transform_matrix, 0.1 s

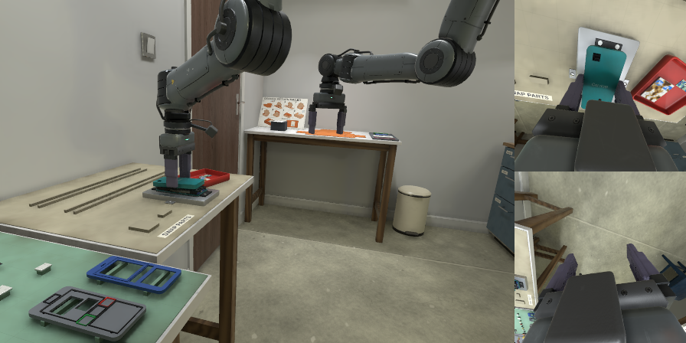R 462 -120 165, 0 0 -100, 0 -100 0, 94. L 317 368 47, 0 0 -100, 87 -49 0, 58. Base. Camera -488 376 268, 94 -26 -24, -25 -97 4
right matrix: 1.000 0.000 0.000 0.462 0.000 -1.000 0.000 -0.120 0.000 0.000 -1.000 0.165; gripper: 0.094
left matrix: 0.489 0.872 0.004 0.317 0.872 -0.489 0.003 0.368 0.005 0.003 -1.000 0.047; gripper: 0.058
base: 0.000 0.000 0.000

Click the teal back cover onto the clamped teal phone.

left matrix: 0.496 0.868 0.018 0.316 0.868 -0.496 0.025 0.367 0.031 0.004 -1.000 0.047; gripper: 0.048
